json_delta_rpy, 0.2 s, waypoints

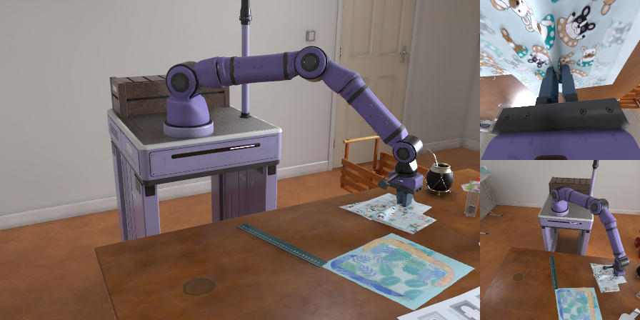R 812 483 787, -3 11 -99, -97 -23 1, 10. Camera 1811 -597 1397, -86 40 -32, 43 90 0

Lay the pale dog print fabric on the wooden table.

{"arm": {"position": {"x": -0.1, "y": 0.1, "z": -0.4}, "grip": 0.08}}
